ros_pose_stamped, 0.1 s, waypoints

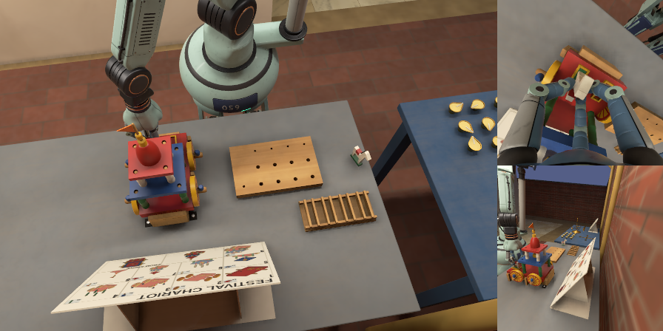R 211 -256 113, 1 -6 -100, -2 100 -6, 6, tips 0 -17 147, 6 5 145, -7 5 145. Base. Camera 777 -63 968, -45 6 -89, 15 99 -1
pose: {position: {x: 0.2113, y: -0.2560, z: 0.1132}, orientation: {x: -0.009, y: 0.999, z: -0.031, w: 0.005}}
gripper: {position: 0.0063}
thumb: {thumb_x: 0.0000, thumb_y: -0.0169, thumb_z: 0.1469}
index: {index_x: 0.0059, index_y: 0.0054, index_z: 0.1450}
middle: {middle_x: -0.0068, middle_y: 0.0052, middle_z: 0.1447}
base: {forward: 0.0000, left: 0.0000, turn_left: 0.000}

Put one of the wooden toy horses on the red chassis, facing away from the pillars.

pose: {position: {x: 0.2116, y: -0.2557, z: 0.1123}, orientation: {x: -0.008, y: 1.000, z: -0.025, w: 0.006}}
gripper: {position: 0.0107}
thumb: {thumb_x: 0.0000, thumb_y: -0.0203, thumb_z: 0.1470}
index: {index_x: 0.0090, index_y: 0.0071, index_z: 0.1451}
middle: {middle_x: -0.0094, middle_y: 0.0068, middle_z: 0.1448}
base: {forward: 0.0001, left: 0.0000, turn_left: 0.000}
